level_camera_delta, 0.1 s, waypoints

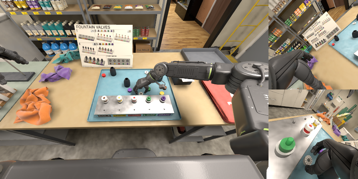R 44 494 349, 0 100 0, -100 0 -5, 38, tips 13 14 104, 20 65 105, 6 65 105, -9 34 56, -18 32 50. L -409 221 245, 0 100 0, 3 0 -100, 81, tips 13 10 103, 18 -89 104, 3 -89 105, -11 -90 102, -24 -88 86. Base. Head -1 53. Camera 528, 0 80 60, 100 0 0

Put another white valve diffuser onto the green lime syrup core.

R500516500500501501492t501507500i500497500m500496499r501500499l501500500 L500500500500500500500 B500500500 E502499
